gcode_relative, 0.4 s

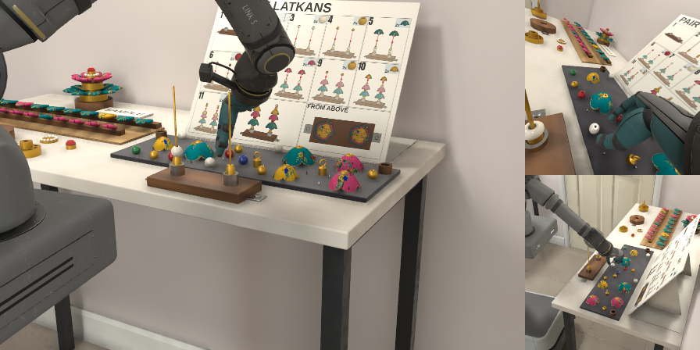R 551 -55 43, -16 26 -95, 89 46 -2, 17, tips 13 19 105, 13 60 106, 5 36 62. Camera -422 -512 344, 89 35 -31, 36 -93 0

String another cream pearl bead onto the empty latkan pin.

G91 G1 X-3.8 Y7.7 Z-14.3 A0.0 B0.0 C0.0 S16.8
